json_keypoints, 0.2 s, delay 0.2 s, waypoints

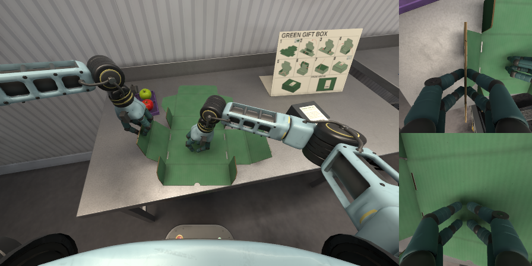R 450 15 19, 0 26 -97, 0 -97 -26, 7, tips 19 -13 131, 19 10 130, -19 10 130, -19 -14 131. L 453 201 133, 0 -11 -99, -1 -99 10, 0, tips 19 6 131, 19 -7 131, -19 -7 131, -19 6 130. Base. Head 0 54. Camera 124 -1 561, 59 0 -81, 0 -100 0
{"right": {"points": [449.7, -16.1, 135.3, 450.0, 27.8, 22.8, 450.0, 1.6, 15.9], "thumb": [18.6, -13.3, 131.4], "index": [18.6, 10.1, 130.4], "middle": [-18.6, 9.9, 130.3], "ring": [-18.6, -13.7, 131.1]}, "left": {"points": [452.1, 213.3, 251.9, 452.5, 190.7, 133.6, 452.6, 210.6, 131.5], "thumb": [18.6, 6.0, 130.6], "index": [18.6, -7.2, 130.7], "middle": [-18.6, -6.9, 130.5], "ring": [-18.6, 6.4, 130.3]}, "base": [0.0, 0.0, 0.000], "head": [0.002, 0.943]}

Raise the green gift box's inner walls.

{"right": {"points": [450.3, -27.2, 147.7, 450.1, 23.1, 36.9, 450.1, -15.5, 26.6], "thumb": [18.6, -13.9, 131.2], "index": [18.6, 23.1, 134.4], "middle": [-18.6, 23.9, 134.3], "ring": [-18.6, -13.1, 131.2]}, "left": {"points": [453.5, 222.7, 270.7, 453.8, 197.5, 152.9, 453.9, 218.6, 150.3], "thumb": [18.6, 9.0, 130.6], "index": [18.6, -10.2, 130.7], "middle": [-18.6, -9.9, 130.5], "ring": [-18.6, 9.4, 130.3]}, "base": [0.0, -0.4, 0.000]}
